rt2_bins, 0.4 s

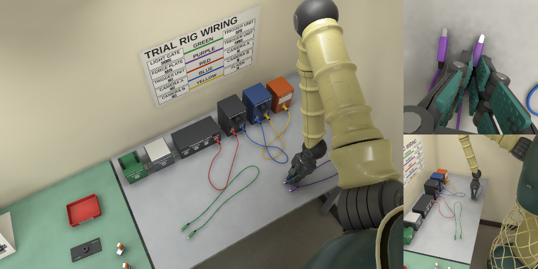R 219 -531 24, 13 12 -98, 66 -75 0, 8. Base. Camera 300 115 1264, 25 -49 -83, -93 -35 -7

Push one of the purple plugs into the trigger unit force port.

0 153 133 171 104 128 109 254 128 128 128
